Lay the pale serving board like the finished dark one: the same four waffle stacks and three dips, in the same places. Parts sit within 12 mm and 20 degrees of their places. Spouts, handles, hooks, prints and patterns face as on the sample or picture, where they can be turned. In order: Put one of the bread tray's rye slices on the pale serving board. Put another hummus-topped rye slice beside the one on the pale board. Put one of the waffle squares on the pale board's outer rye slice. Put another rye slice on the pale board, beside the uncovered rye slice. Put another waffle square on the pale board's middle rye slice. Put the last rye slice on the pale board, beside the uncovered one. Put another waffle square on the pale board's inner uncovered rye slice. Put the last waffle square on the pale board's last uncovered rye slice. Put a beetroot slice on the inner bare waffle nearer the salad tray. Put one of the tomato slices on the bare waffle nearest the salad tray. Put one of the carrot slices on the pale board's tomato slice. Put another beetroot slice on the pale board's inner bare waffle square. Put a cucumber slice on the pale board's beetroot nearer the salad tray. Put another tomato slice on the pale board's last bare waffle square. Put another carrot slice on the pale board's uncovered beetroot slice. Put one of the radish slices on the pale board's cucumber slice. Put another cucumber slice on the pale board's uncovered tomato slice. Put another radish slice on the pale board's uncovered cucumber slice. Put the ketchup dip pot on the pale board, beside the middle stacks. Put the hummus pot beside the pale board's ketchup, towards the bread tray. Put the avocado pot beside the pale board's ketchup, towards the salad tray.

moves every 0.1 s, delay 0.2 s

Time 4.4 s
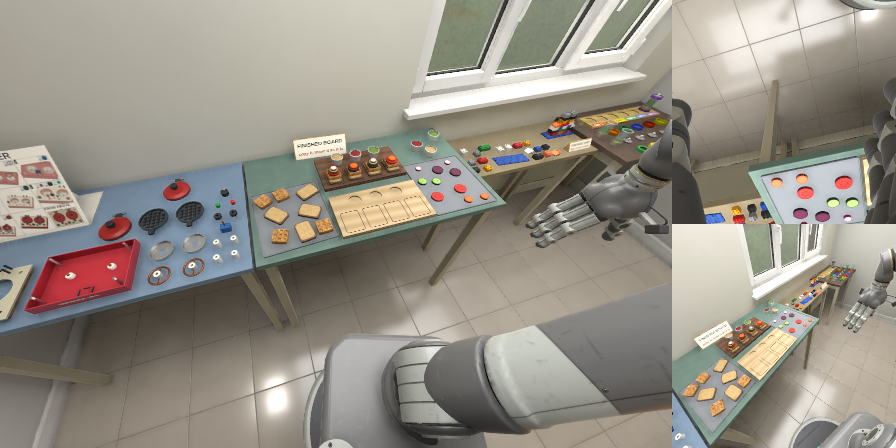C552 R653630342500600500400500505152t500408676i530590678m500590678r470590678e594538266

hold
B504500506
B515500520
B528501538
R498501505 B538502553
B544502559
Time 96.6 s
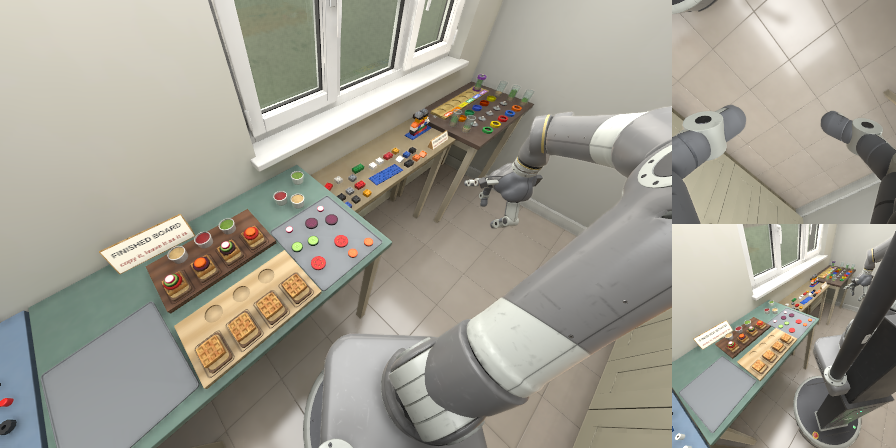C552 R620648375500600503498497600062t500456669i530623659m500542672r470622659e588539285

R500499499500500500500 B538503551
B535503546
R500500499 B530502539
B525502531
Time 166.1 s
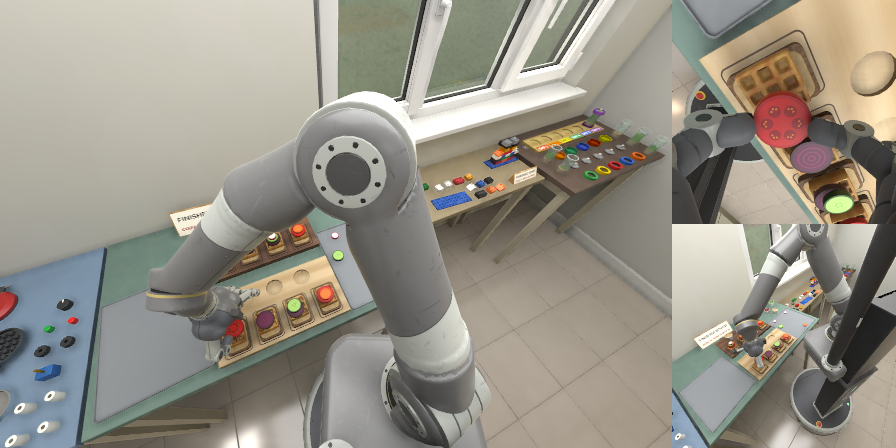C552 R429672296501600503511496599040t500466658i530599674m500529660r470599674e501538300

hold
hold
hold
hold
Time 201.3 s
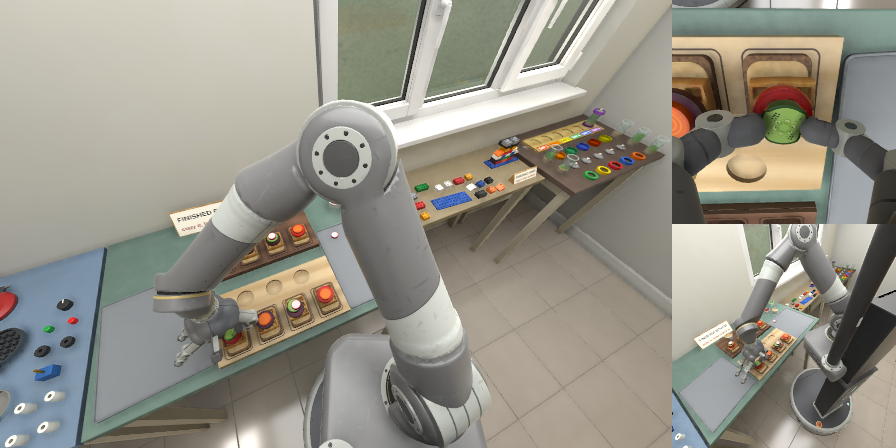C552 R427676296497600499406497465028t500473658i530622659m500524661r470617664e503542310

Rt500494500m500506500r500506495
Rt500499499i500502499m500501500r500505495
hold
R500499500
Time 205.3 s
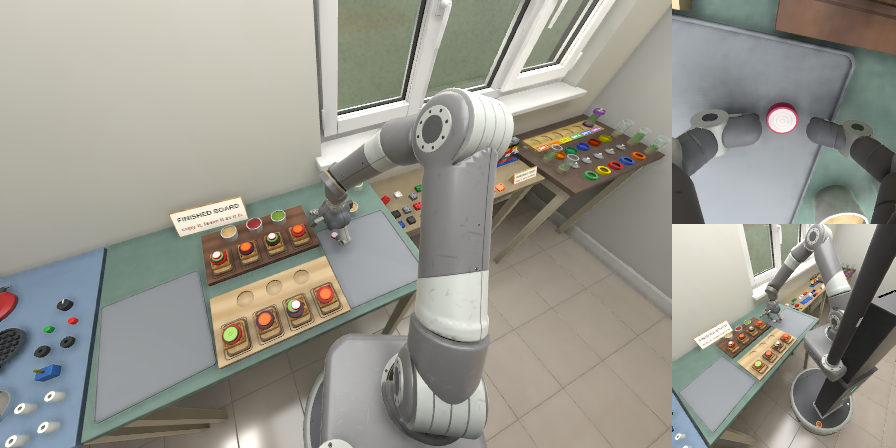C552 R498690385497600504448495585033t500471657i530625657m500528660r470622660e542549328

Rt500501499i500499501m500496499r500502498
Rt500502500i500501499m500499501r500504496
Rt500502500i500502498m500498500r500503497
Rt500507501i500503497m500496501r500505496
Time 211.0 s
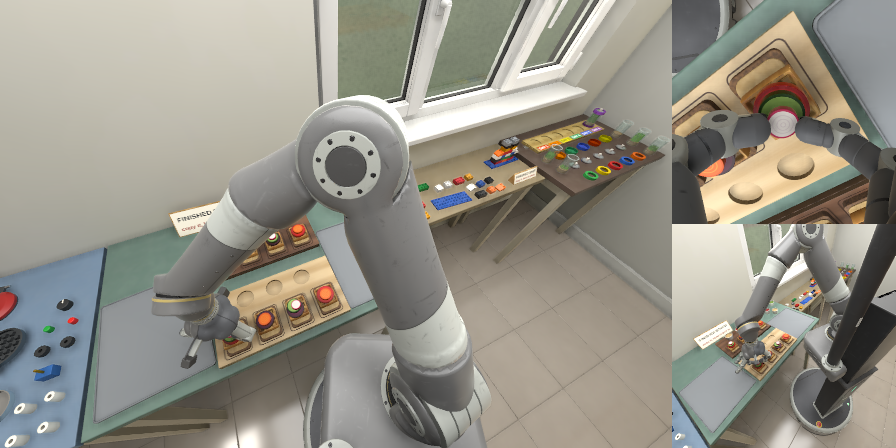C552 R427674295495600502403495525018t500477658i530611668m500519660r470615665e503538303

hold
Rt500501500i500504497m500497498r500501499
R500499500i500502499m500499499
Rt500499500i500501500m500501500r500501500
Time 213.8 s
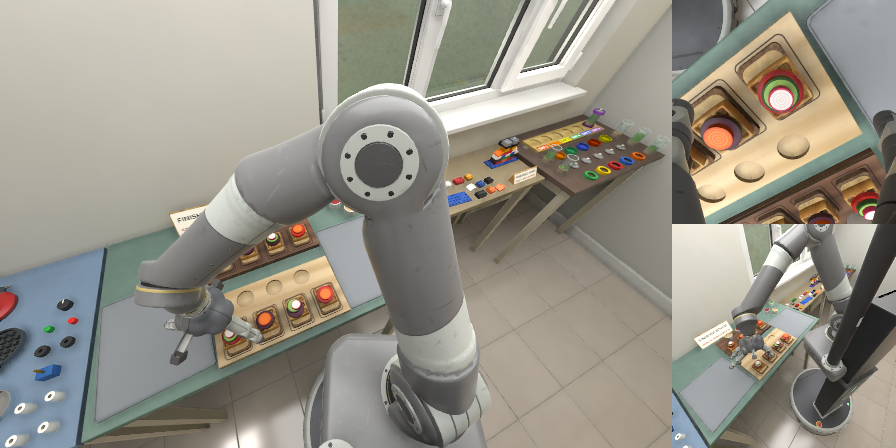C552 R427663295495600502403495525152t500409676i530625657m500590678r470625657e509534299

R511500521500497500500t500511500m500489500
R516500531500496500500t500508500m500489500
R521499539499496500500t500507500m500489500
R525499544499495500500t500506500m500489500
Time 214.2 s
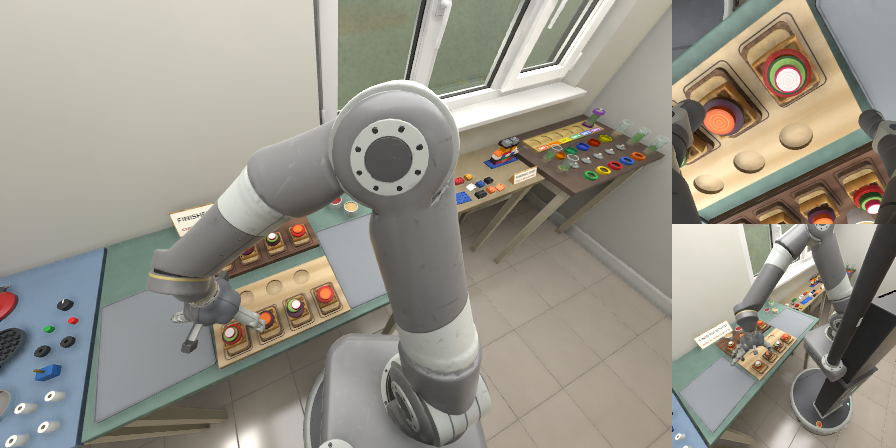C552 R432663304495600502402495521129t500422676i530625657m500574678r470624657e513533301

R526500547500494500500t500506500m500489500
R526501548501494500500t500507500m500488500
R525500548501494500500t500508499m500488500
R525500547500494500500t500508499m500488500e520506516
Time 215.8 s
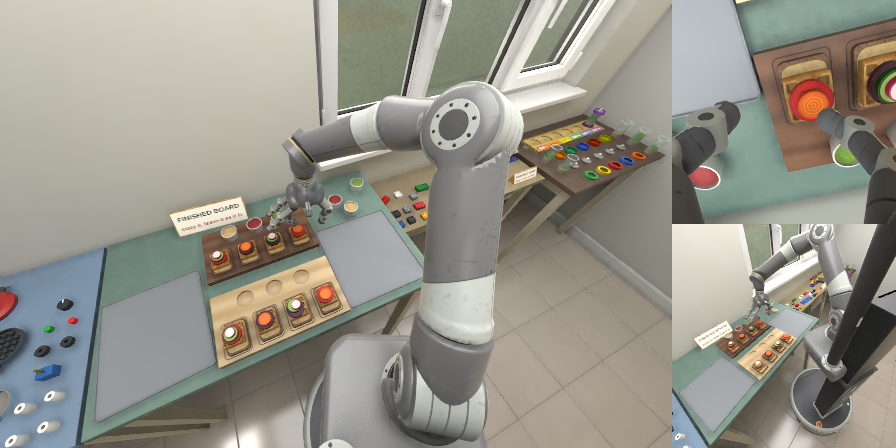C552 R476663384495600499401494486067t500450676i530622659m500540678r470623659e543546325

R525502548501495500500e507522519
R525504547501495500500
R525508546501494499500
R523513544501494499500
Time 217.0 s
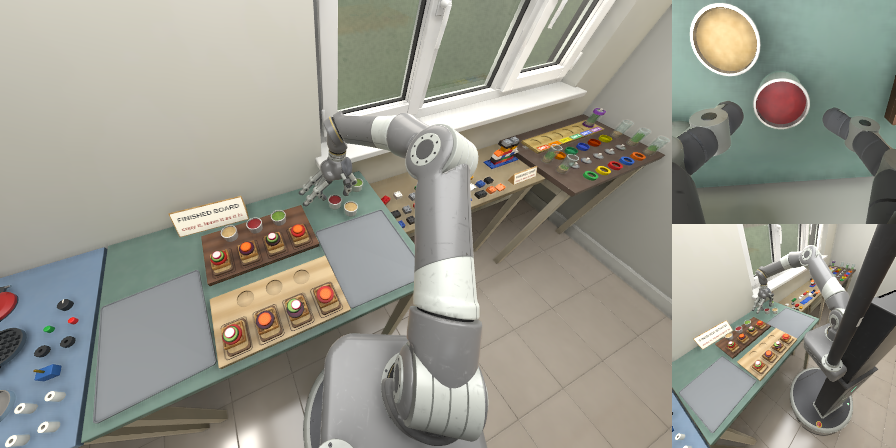C552 R498676424495600498405495469069t500453676i530624657m500544678r470625657e548573345

R500506500
R500513500
R500515500
R499513500
R499510500
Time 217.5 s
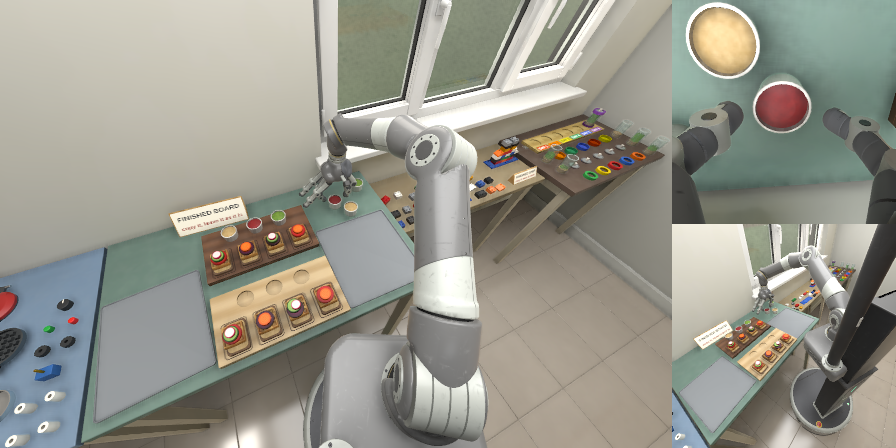C552 R498679424495600498405495469069t500453676i530624657m500544678r470625657e548575346

R500508500
R500505499
R500502499
hold
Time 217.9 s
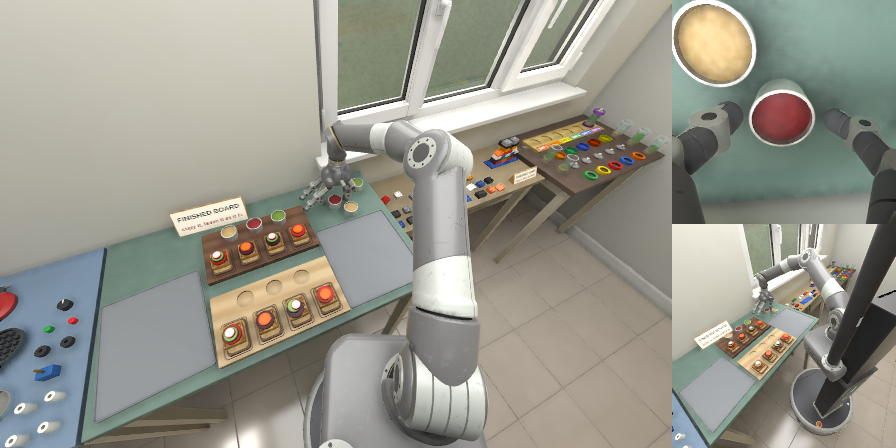C552 R498684424495600498405495469069t500453676i530624657m500544678r470625657e548576347

hold
Rt500508500m500492500
Rt500512500m500488500
Rt500512500m500488500
Rt500512500m500489500
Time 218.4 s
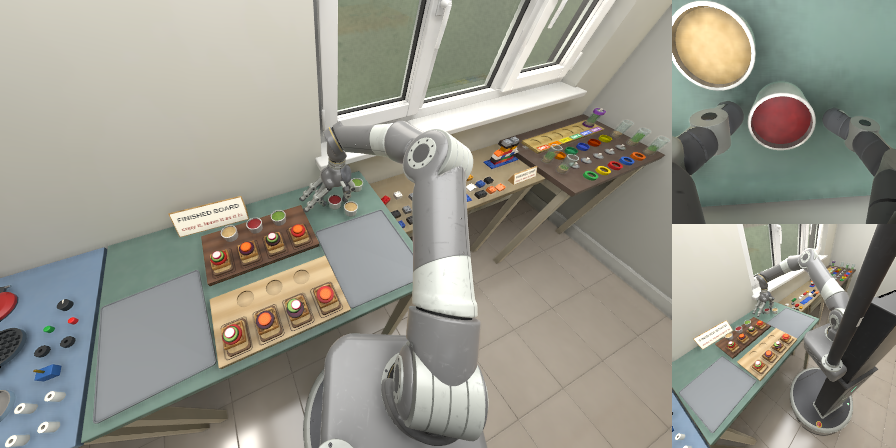C552 R498684424495600499405495469063t500455676i530624657m500541678r470625657e548576347

Rt500502499i500499502m500497499r500498502
Rt500502499i500496504m500494498r500493506
Ri500493506m500493498
Rt500506499i500493506m500491498r500492506
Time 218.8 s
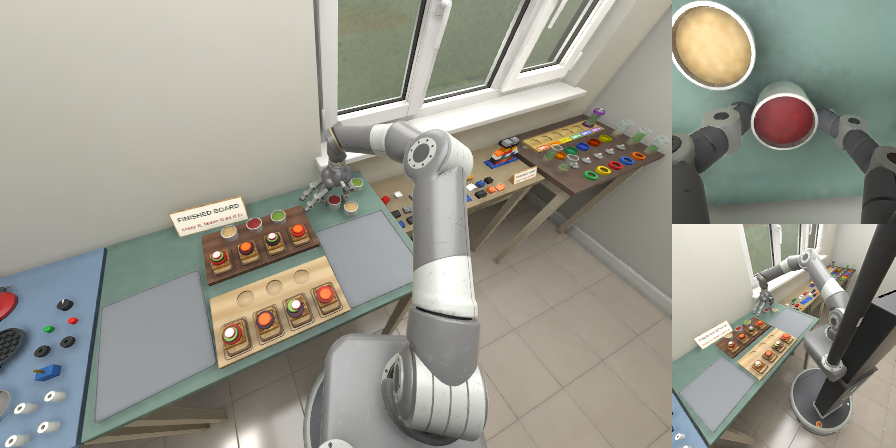C552 R498684424495600499405495469050t500462676i530624657m500535678r470624657e548576347

Ri500492506m500492499r500492506
Ri500492506r500492506
Ri500492506r500492505
R500499500i500492505r500492505
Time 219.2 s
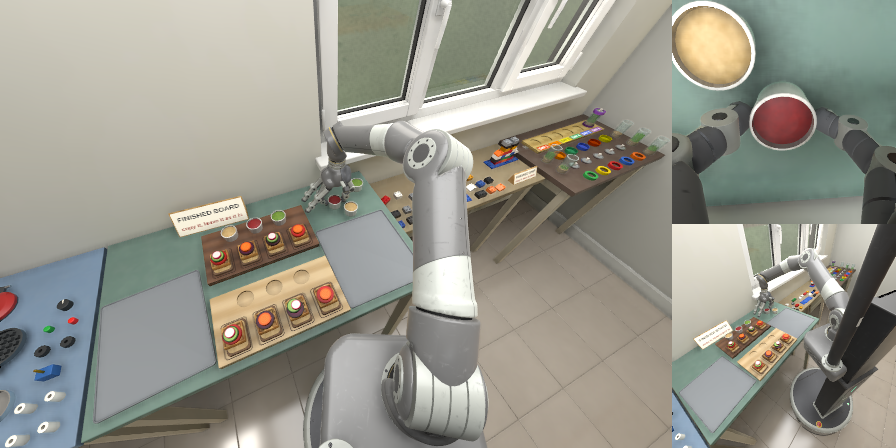C552 R498684424495600499405495469049t500462676i530617663m500534678r470616664e548576347

R500497500
R500494500i500496503r500495503
R500491500i500495503r500496502
R500483499
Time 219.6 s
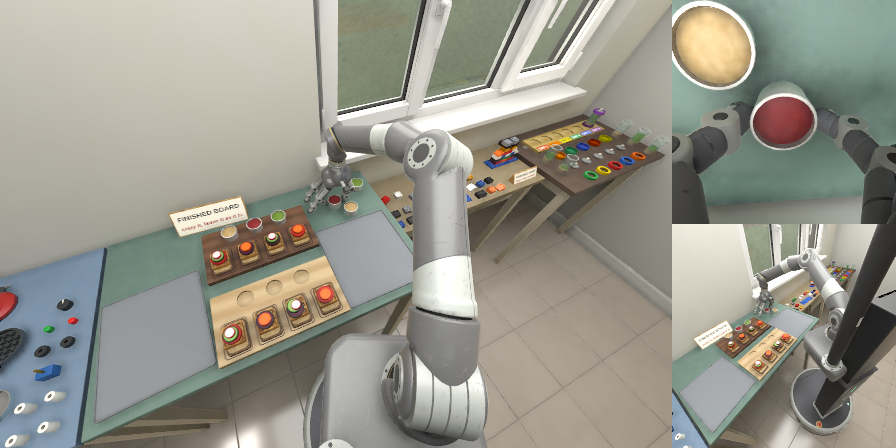C552 R498684424495600499405495469049t500462676i530607670m500535678r470607670e548576347

R499472497i500499500e503488493
R494466488i500499500
R488466476
R482470466
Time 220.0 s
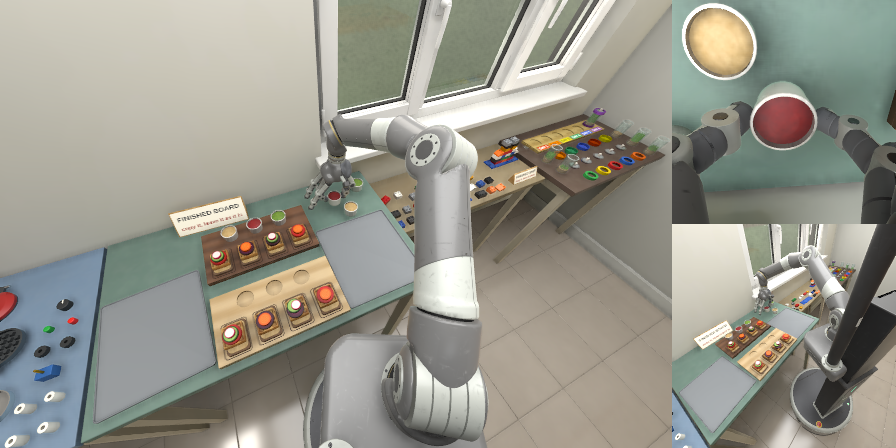C552 R498676424495600499405495469049t500462676i530603673m500535678r470603672e548572344

R479478459499501500500
R477486456
R477490455
R476493454
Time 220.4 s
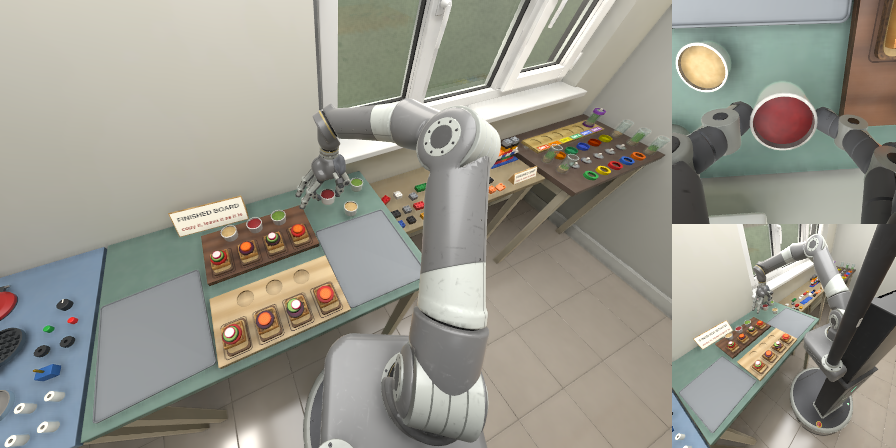C552 R489662408495600499405495470049t500462676i530603672m500535678r470603672e548556334

R476495454500501500500e497482484
R476497455e496484485
R477499455
R476500454499500500500
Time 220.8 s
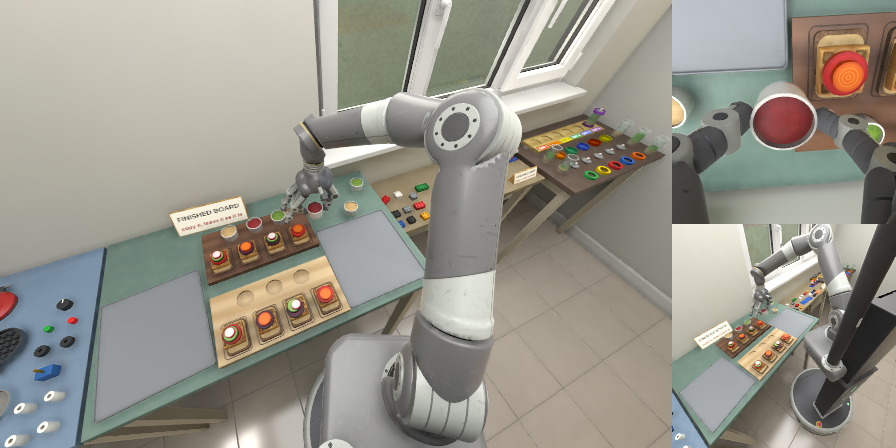C552 R479660388495600499404495471049t500462676i530603672m500535678r470603672e546547326

R476500454499501500500
R476500454
R477501454
R476503454
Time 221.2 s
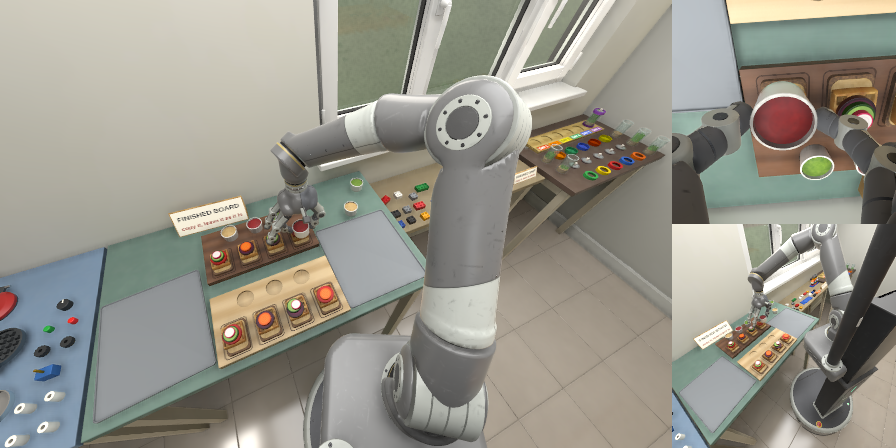C552 R469660370495600499404495472049t500462676i530603672m500535678r470603672e542542321

R476505455499501500500
R477509456
R478515457
R481520463
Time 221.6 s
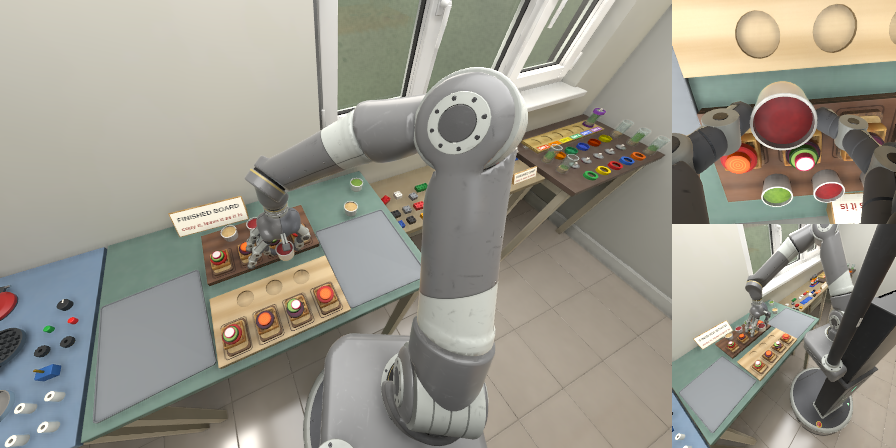C552 R457662348496600499404495473049t500462676i530603672m500535678r470603672e534538314

R486524473e484507508
R492523484e488509510
R497517492e493507508
R499509498500500501500
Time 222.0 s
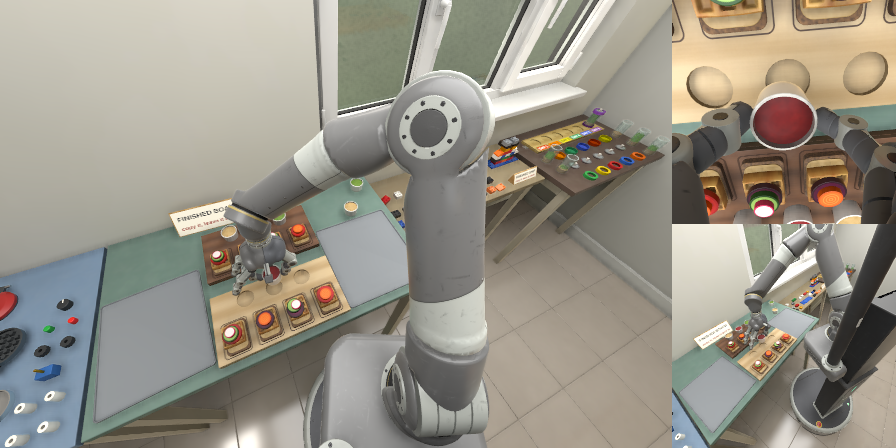C552 R450671333496600498404496473049t500462676i530603672m500535678r470603672e526540317

R500503500
hold
hold
hold
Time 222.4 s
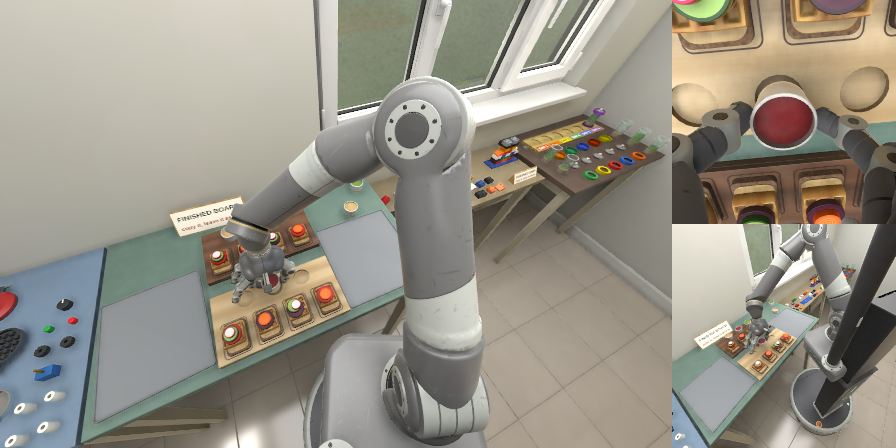C552 R449675332495600498404495473049t500462676i530603672m500535678r470603672e525541318

R500506500
R501512501t500505499i500502499m500493498r500502499
R501513501t500504499i500503498r500503499
R500510500i500504498r500504498
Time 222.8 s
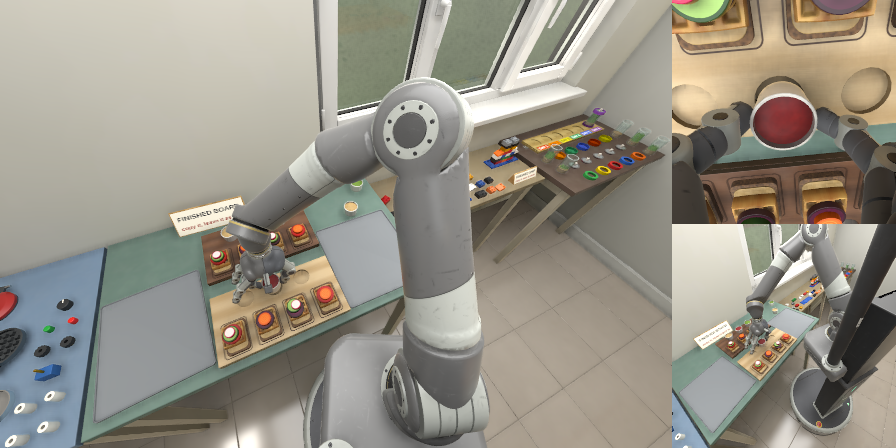C552 R449677332495600498404495473049t500462676i530603672m500535678r470603672e525542318

Ri500504498m500493499r500503498
R501501500r500502498
Ri500502499m500494499r500502498
Rr500502499
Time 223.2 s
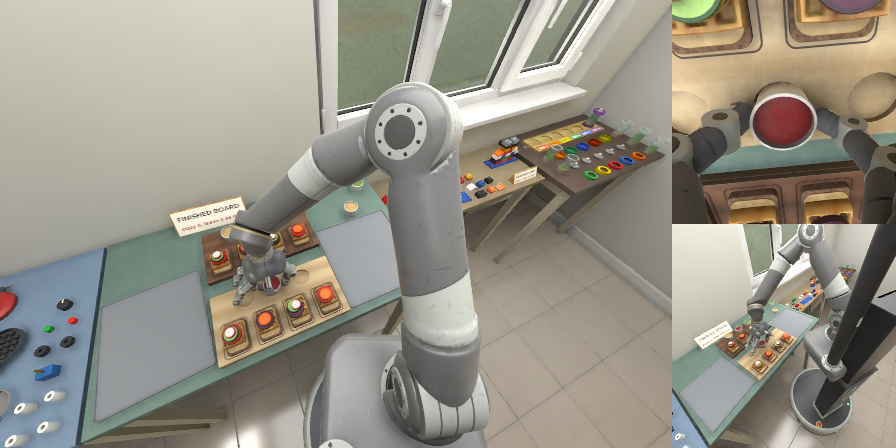C552 R449681332495600498404495473049t500462676i530607670m500535678r470606670e523544320

Rt500503499m500495499
R500499500t500501500m500498500r500500501
Rt500499500i500499500m500501500r500498501
R500499500t500498500m500502500
Rt500496500m500503500
R500499500t500495500m500504500
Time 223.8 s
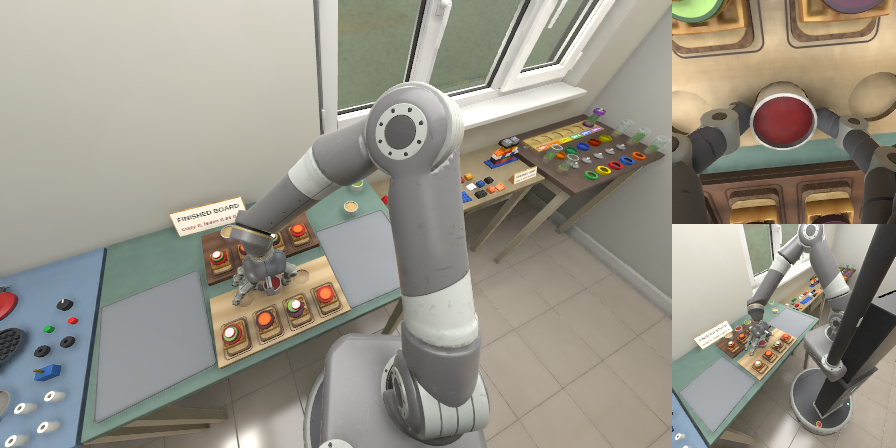C552 R449680333495600498404495473052t500461676i530607670m500536678r470607670e523543320

Rt500495500i500508495m500505500r500509494
Rt500497500i500511493r500512492
Ri500512492r500514490
R500496500t500497500i500510492m500504500
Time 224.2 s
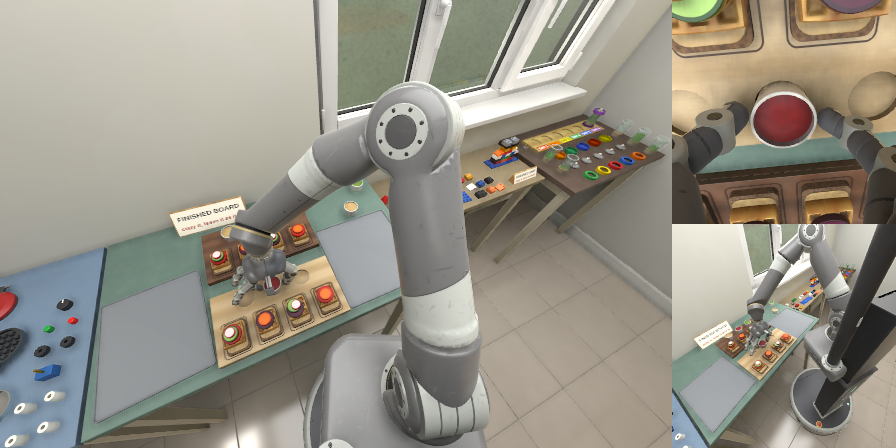C552 R449680333495600498404495473060t500457676i530611667m500540678r470610667e523543320

R500490501i500507494r500507495
R504480505500501500500
R509472511500502500500r500503498
R518473523500503500500
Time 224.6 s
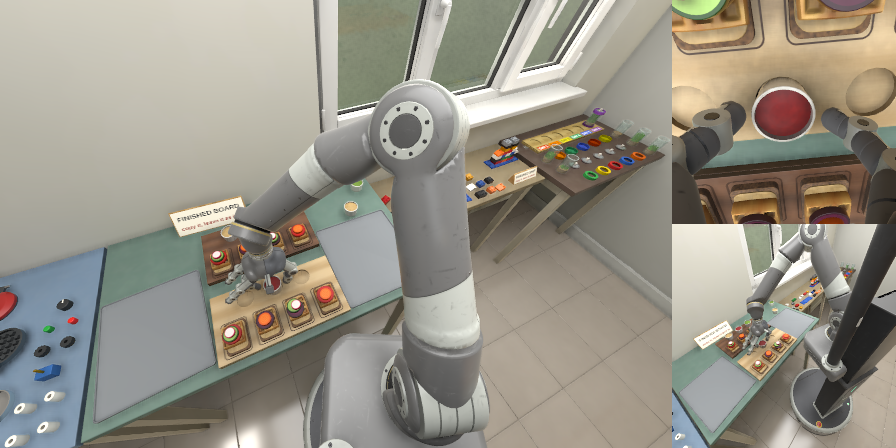C552 R449677333495600498404495473066t500455676i530623659m500544678r470623658e524542319

R526478534500504500500i500501499
R531485540500505500500
R533491541499505499500
R533496543500505499500
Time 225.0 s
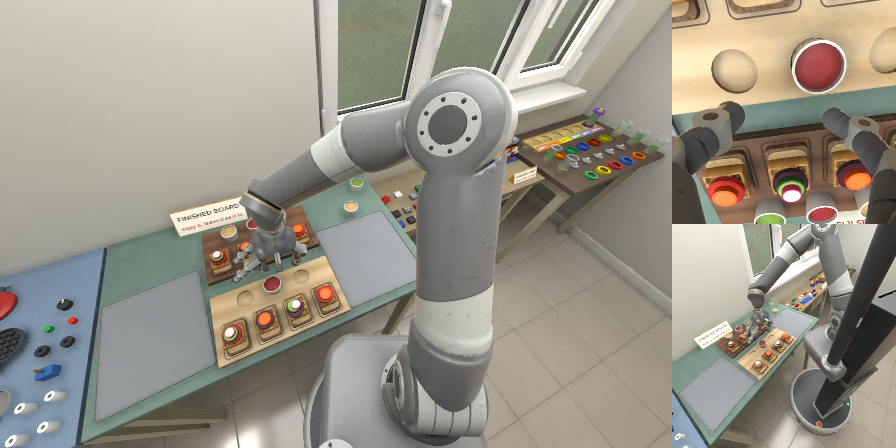C552 R460666347494600499402494479067t500454676i530624657m500544678r470624658e536537314

R533499543500505500500e520507509
R533500542500505500500e519508511
R533500543500505500500e516508510
R532500542501505499500e514509510
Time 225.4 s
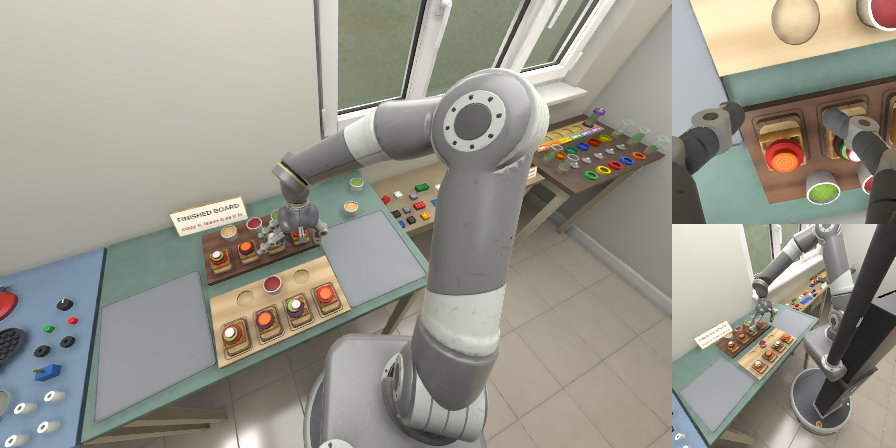C552 R473664363494600499401494486067t500454676i530624657m500544678r470624658e543539316

R533500542501505499500e514510510
R534500542500505500500
R533500543500505500500
R533501543501506499500
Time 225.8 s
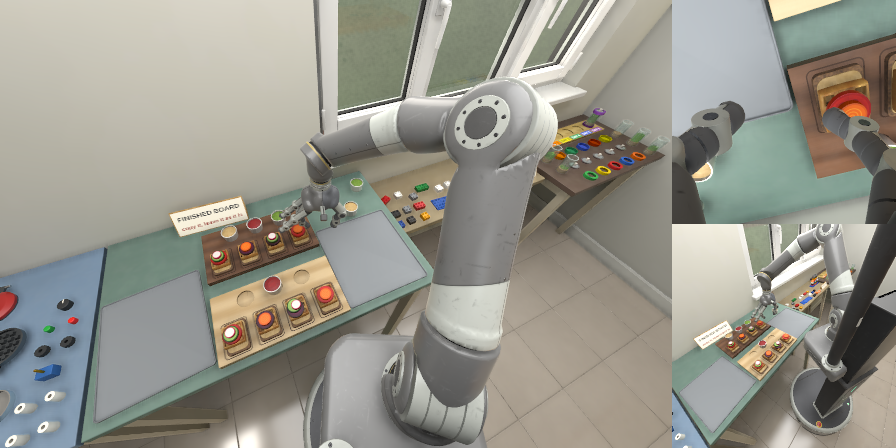C552 R488665382495600499400495493067t500454676i530624657m500544678r470624658e550543321

R532502542501506500500
R532505542501505500500
R532510541500505500500
R526516535500504500500
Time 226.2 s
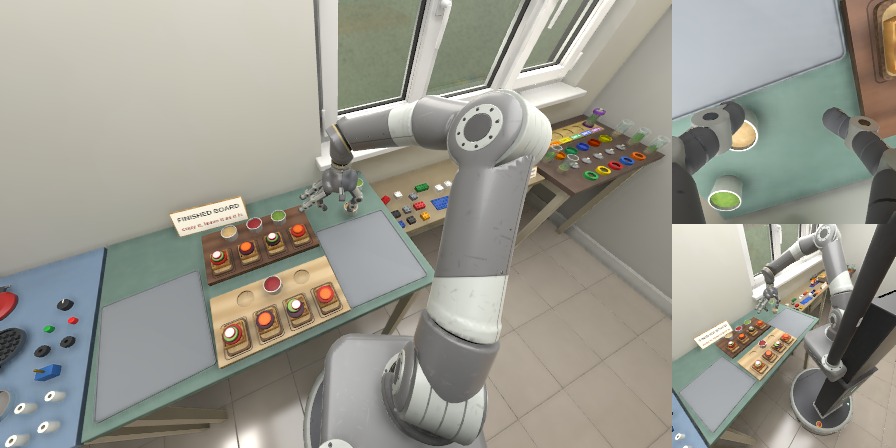C552 R503665400494600500400494502067t500454676i530624657m500544678r470624658e555550327

R521520526501503499500
R512519515
R504515506
R501508501
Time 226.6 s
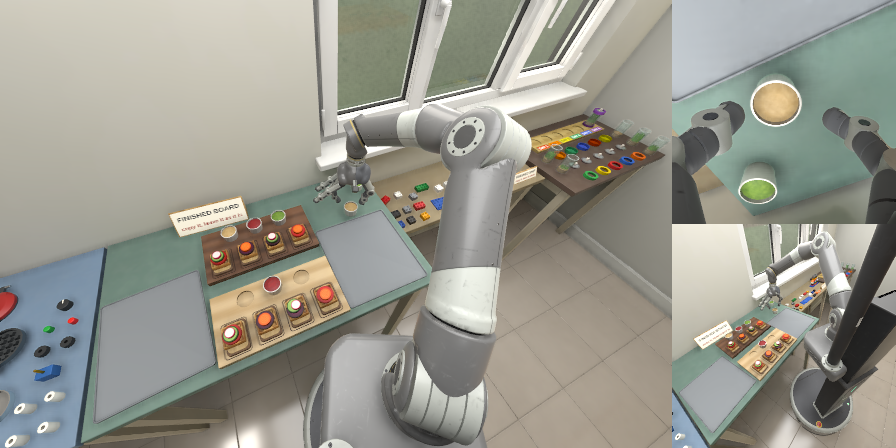C552 R514673414495600500400495507067t500454676i530624657m500544678r470624658e557559334

R500502500
hold
hold
R500507500
